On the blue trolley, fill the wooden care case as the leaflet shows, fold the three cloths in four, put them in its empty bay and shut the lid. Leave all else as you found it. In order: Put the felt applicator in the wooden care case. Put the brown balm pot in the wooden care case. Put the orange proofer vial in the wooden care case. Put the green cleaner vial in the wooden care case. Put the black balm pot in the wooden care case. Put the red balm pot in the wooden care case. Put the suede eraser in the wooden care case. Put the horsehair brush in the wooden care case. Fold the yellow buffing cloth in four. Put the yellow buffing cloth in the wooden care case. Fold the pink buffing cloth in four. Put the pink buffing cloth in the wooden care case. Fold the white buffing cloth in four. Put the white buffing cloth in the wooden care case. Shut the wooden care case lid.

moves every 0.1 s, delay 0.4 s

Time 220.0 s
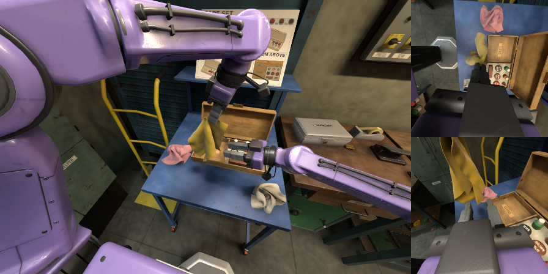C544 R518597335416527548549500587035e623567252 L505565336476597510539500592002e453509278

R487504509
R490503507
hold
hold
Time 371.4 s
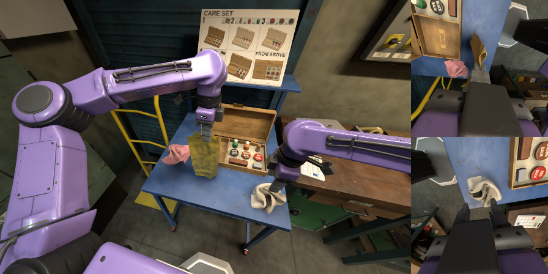C544 R557610308500600500526500597050e608528246 L501583334497600492474491404002e424538311

hold
hold
hold
hold
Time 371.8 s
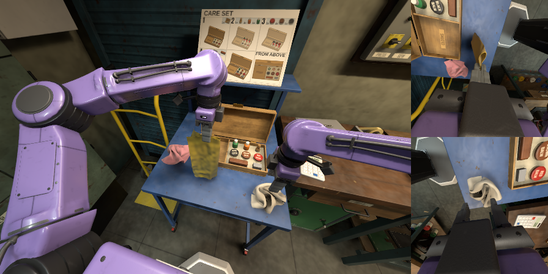C544 R557610308500600500526500597050e608528246 L501583334497600492474491404002e423538311

hold
L501500503501500499500
L502501507502500499500
L503502513504500499500
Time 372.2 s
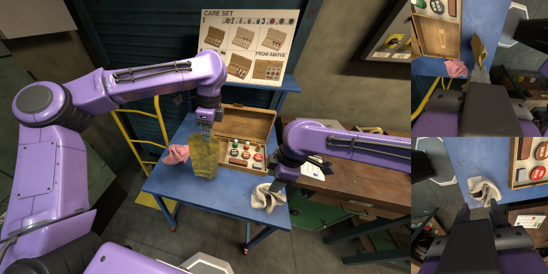C544 R557610308500600500526500597050e608528246 L501583334497600492474491404002e423538311

L504503517505500499500
L505503520505500499500
L506503521506500498500e505508506
L506503521506500498500
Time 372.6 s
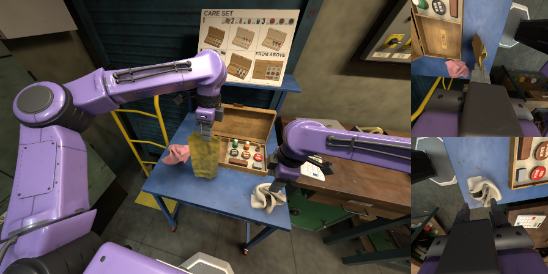C544 R557610308500600500526500597050e608528246 L501584336498600493474493404002e424539311

L506504521506500498500
L505505521506500499500
L505505520505500499500
L505506520505500499500
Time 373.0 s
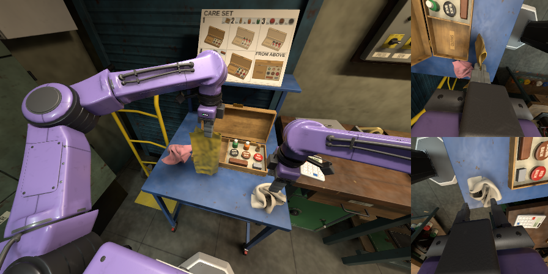C544 R557610308500600500526500597050e608528246 L503585342500600500474500403002e425541313

L505506520505500498500
L505508519
L505509519504500499500
L505509518503500499500e506510506
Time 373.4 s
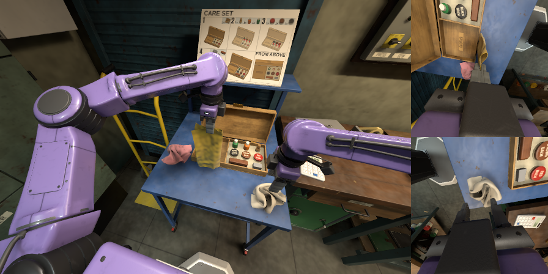C544 R557610308500600500526500597050e608528246 L505586349501600505474505404002e427542314

L505510518503500499500
L505510518503500499500
L504511518
L504511517502500500500
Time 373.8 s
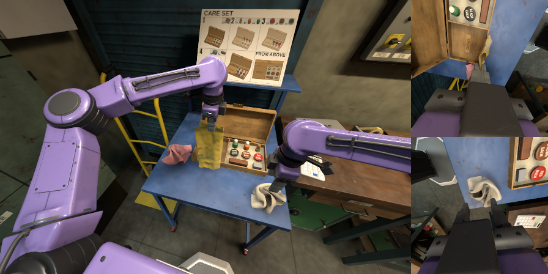C544 R557610308500600500526500597050e608528246 L507589356503600510474510404002e430545315

L504512516502500500500
L505513515502500499500
L505513515502500499500
L504513516
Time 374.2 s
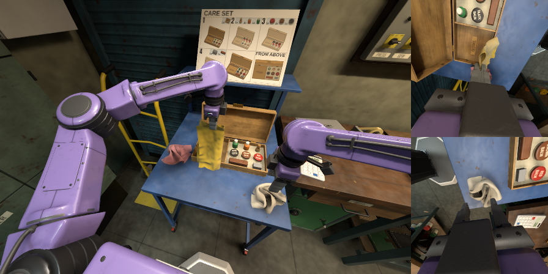C544 R557610308500600500526500597050e608529246 L508593362503599512474512404002e432548317

L504513516
L504512516502500500500e508510504
L504512515e507512504
L504512516
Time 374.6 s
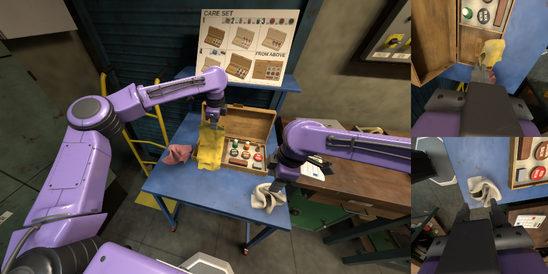C544 R557610308500600500526500597050e608529246 L510597367504599514474514404002e435550319

L504512517501500499500
L505511517502500499500
L505509517
L504507515
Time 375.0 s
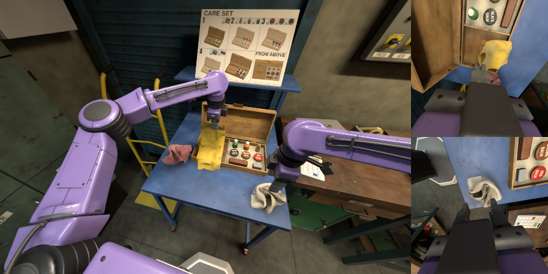C544 R557610308500600500526500597050e608528246 L511601372504599515474515405002e438554320

L503505511
L502503506501500500500
hold
L500500501
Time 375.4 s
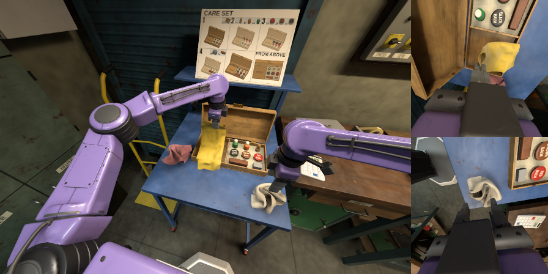C544 R557610308500600500526500597050e608528246 L513605378505599516474517405002e442556321

hold
hold
hold
L500502503
L501503505501500500500
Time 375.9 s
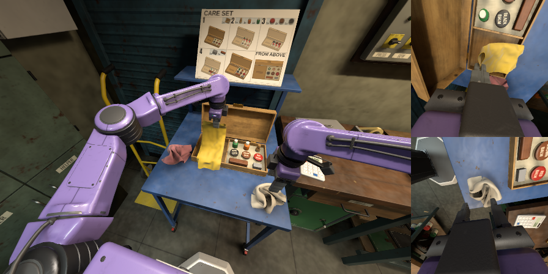C544 R557610308500600500526500597050e608528246 L513606380505598517474517405002e443557321

L502506510503500499500
L503508513504500499500
L503510515505500499500
L503511516505500499500
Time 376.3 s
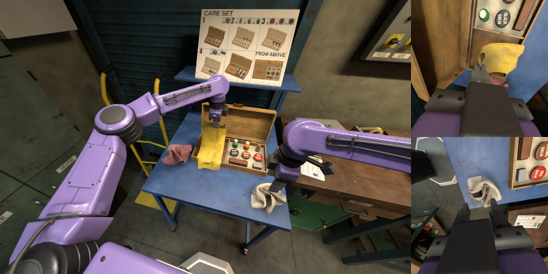C544 R557610308500600500526500597050e608528246 L513606380505598517474517405002e444557321

L503511516505500498500
L503511516505500498500
L504511515505500498500e504510502
L504511515505500499500e505510501
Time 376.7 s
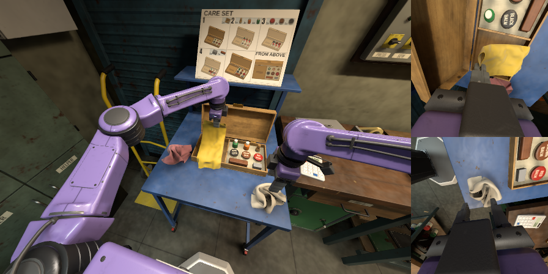C544 R557610308500600500526500597050e608528246 L514609385505598521475522406002e445559321

L503509512504500499500e505509502
L502507510504500499500
hold
hold
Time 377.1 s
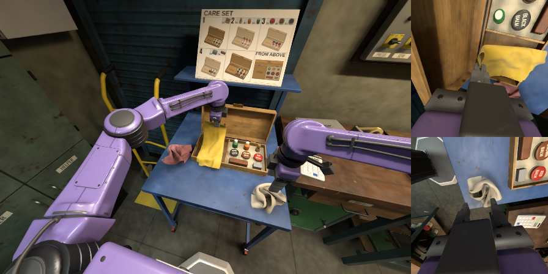C544 R557610308500600500526500597050e608529246 L515613390507596526475527407002e447562322

hold
hold
hold
hold
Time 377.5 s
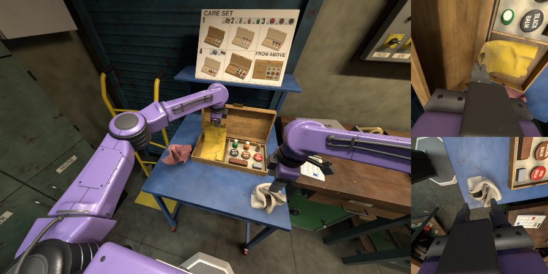C544 R557610308500600500526500597050e608528246 L516615393508595530475531408002e447564322

hold
hold
hold
hold
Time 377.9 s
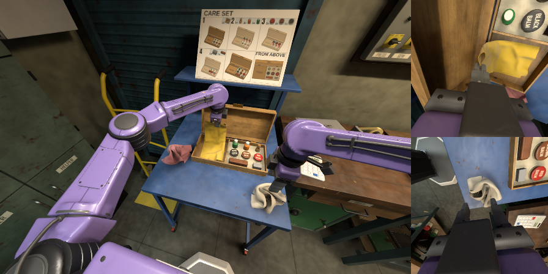C544 R557610308500600500526500597050e608529246 L516615393508595530475531408002e447564322

hold
L500503498499500500500
L500506494498499501500
L499511489496499501500
L499515486495498502500
L498516483495498501500
L498516481495499501500
L497514480496499501500
L497513479496500501500
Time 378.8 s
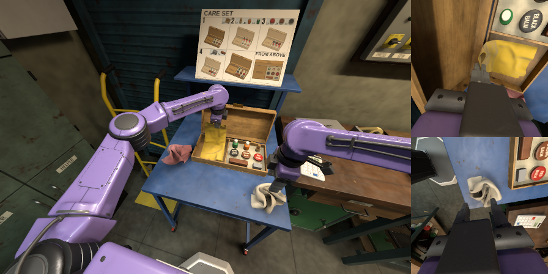C544 R557610308500600500526500597050e608528246 L516617391507596527476528407002e447564322

L496513478497500501500e488502501
L496512478497500501500e488504501
L496513479497500501500
L496514480
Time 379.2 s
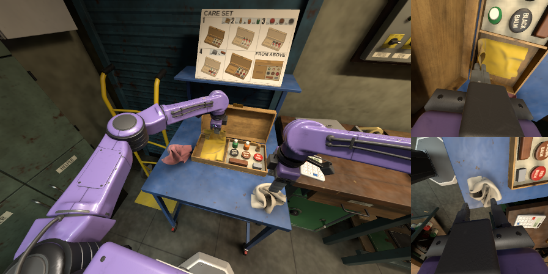C544 R557610308500600500526500597050e608529246 L515623385506597523477523405002e444565323

L496515481498500500500
L496516481
L497516482498500500500
L497517482
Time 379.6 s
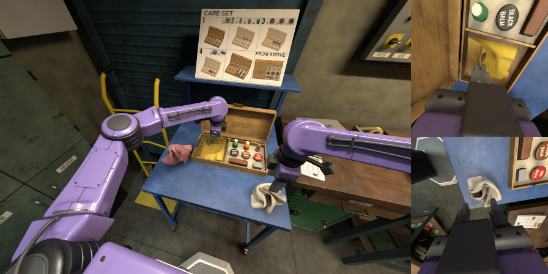C544 R557609308500600500526500597050e608528246 L514627378504598519477520405002e440566323

L497518484
L497519485
L496519486e492507500
L496519487e495509501
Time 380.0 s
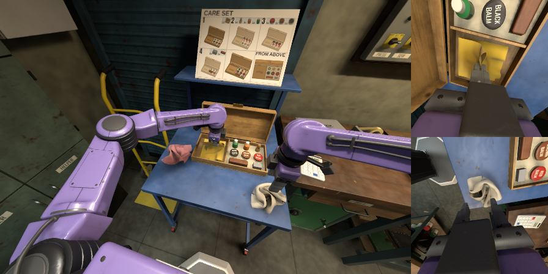C544 R557609308500600500526500597050e608528246 L513632371505598518477518404002e436566323

L498516488e494508500
L498513491
hold
hold
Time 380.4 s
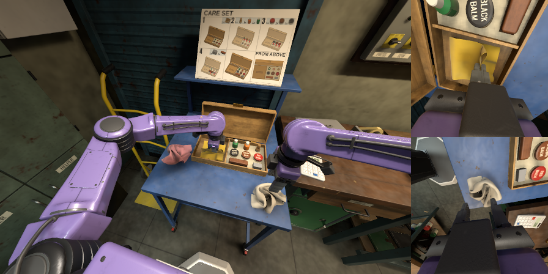C544 R557610308500600500526500597050e608528246 L511639366504598517477518404002e434568323

L500501499
hold
hold
L500499500500500500523
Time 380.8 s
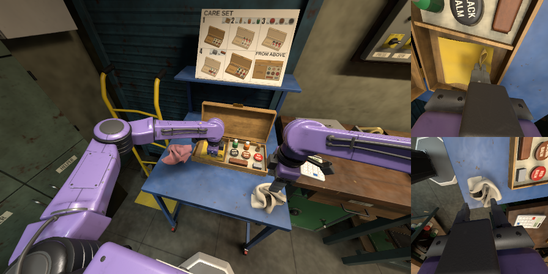C544 R557610308500600500526500597050e608528246 L511642364504598517477518404002e433570323

L500498500500500500536
L500497500
L500496500500500500505
L500495501
L500493501
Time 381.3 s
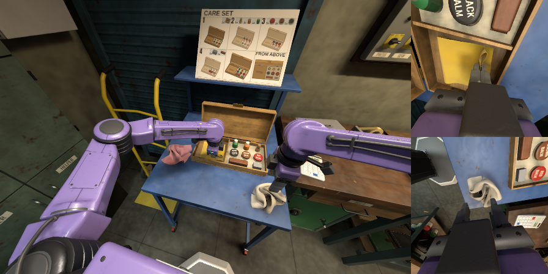C544 R557610308500600500526500597050e608528246 L511642363504598517477518404035e433570323

L500489501
L500484500
L498477499
L495471499499500500504e494489498
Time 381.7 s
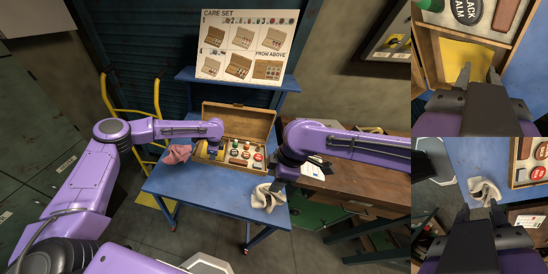C544 R557610308500600500526500597050e608528246 L511641364504598517477518404040e433569323

L489470500
L482472501498501501500
L474478501498501501500
L469481501497501501500
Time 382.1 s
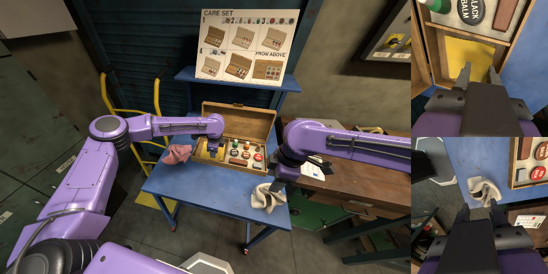C544 R557610308500600500526500597050e608528246 L510634363504598517477518404043e432565322

L465484501
L463484501497501501504e472497491
L463485501497501501500e471499490
L463485502497501501500e474499490
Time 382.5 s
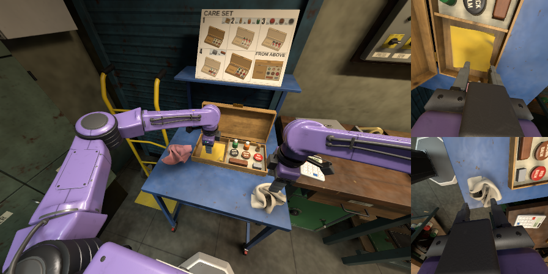C544 R557610308500600500526500597050e608529246 L503626364504599515476516404044e425562320

L463485502497500501500e476498490
L464486502497501501500
L469488501
L477490501498501501503
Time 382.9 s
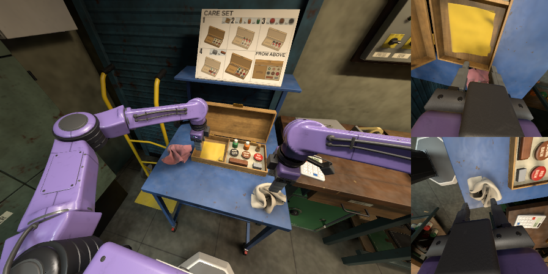C544 R557610308500600500526500597050e608528246 L491621364503599512475512404048e415561317

L486494500
hold
hold
hold
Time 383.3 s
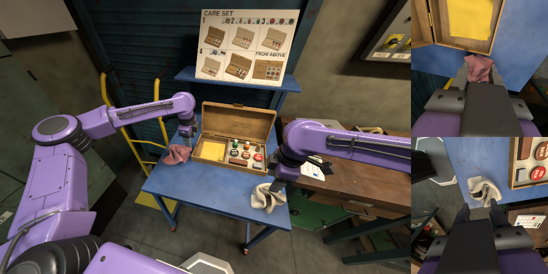C544 R557610308500600500526500597050e608529246 L480616365503600509474510404051e408560313

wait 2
L495501499499498500500
L488503499499497500500
L478506497498495500500
L470508496497493500503
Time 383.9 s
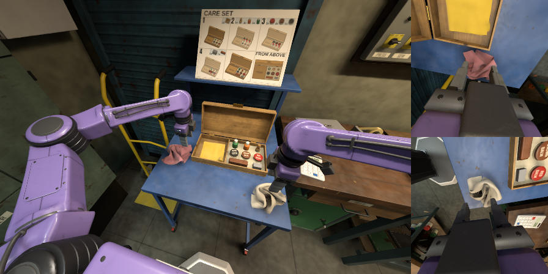C544 R557610308500600500526500597050e608529246 L478616365502600509474509404051e407560313

L465509495496491501500
L463510495496491501500
L463510495496491501500e478510486
L464512495496492501500
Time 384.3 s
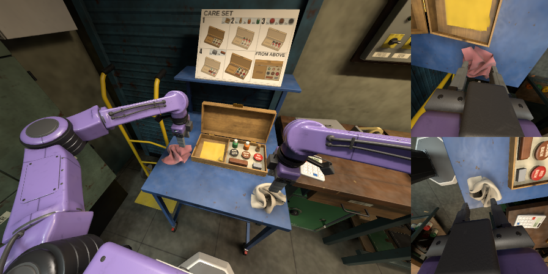C544 R557610308500600500526500597050e607529246 L472617364502600507479507403053e403561311

L467516495497493501500
L470520495498495500503
L475525495499497500500
L478528495499498500500
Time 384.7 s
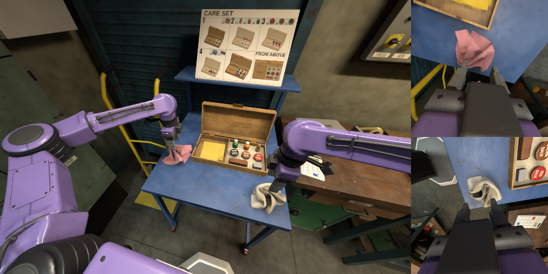C544 R557610308500600500526500597050e608529246 L460621362501600502489502401054e396563306

L484525495
L488520496
L493512498
hold
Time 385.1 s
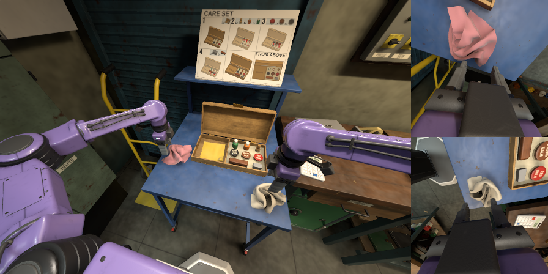C544 R557610308500600500526500597050e608529246 L451629361500600500494500400057e391567302

hold
hold
L501503500
L501508500500500500497
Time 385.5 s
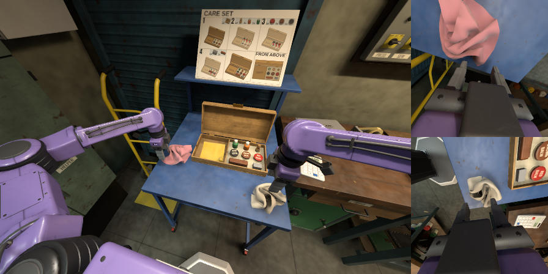C544 R557610308500600500526500597050e608529246 L448634360500600500494500400057e389569300

L501516500
L501523500
L501526499
L501525499
L501520500
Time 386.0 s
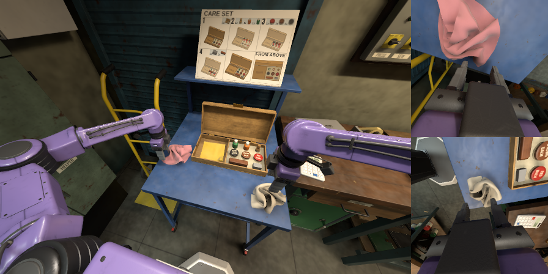C544 R557610308500600500526500597050e608529246 L448636360500600500494500400054e389569301

L501515500
L500510500e500507501
L500507499
hold
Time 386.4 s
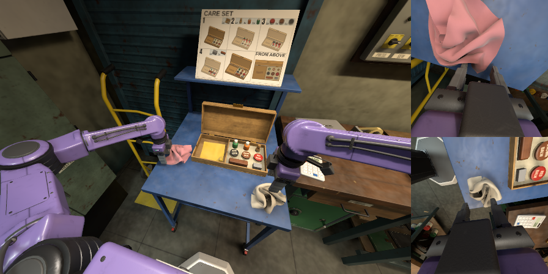C544 R557610308500600500526500597050e608529246 L448645360500600500494500400054e390571302

L499502500
hold
L499502500500500500494
hold
